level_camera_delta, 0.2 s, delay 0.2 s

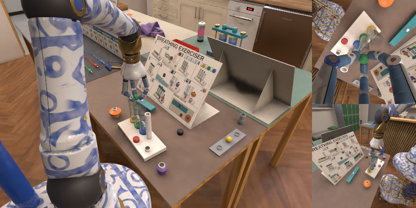R -92 478 668, 0 100 0, 67 0 74, 19, tips 0 -18 147, 15 9 146, -16 9 146. Base. Camera 658, -2 61 79, 100 3 0

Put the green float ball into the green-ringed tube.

R500518500500500500485t500504498i496496498m504498499 B500500500
